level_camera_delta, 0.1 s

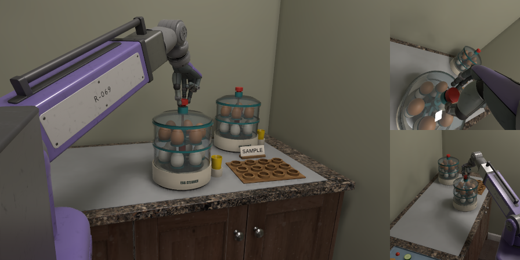R -34 167 937, 0 100 -1, 39 1 92, 38, tips 14 20 122, 23 74 123, 6 72 122, -8 28 68, -18 30 60. Base. Camera 440, 1 27 96, 100 -3 0

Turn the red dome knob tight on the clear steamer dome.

R499500500502437501499t501502499i500500500m500501501r500502506l500501505 B500500500
